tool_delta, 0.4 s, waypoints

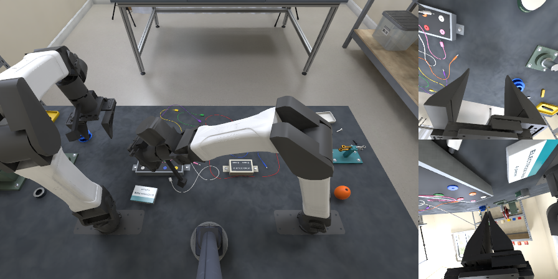R -212 566 308, -79 57 22, -31 -6 -95, 4. L -360 522 385, 5 100 0, -100 5 -4, 75. Head 0 54. Camera 635, 0 81 58, 100 0 0

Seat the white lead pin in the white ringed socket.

R500500503500496497496 L500500500 E500500
